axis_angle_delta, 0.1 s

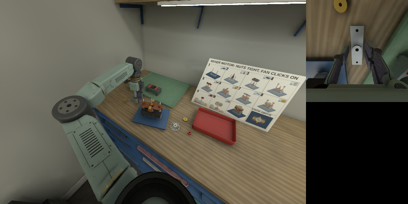R 788 140 885, 0 1 -100, 97 -24 0, 42. Base. Head 3 42. Camera 240 4 1350, 74 4 -67, 5 -100 0

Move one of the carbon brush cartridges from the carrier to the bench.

position: 0.0 0.0 0.8
base: 0.0 0.0 0.0
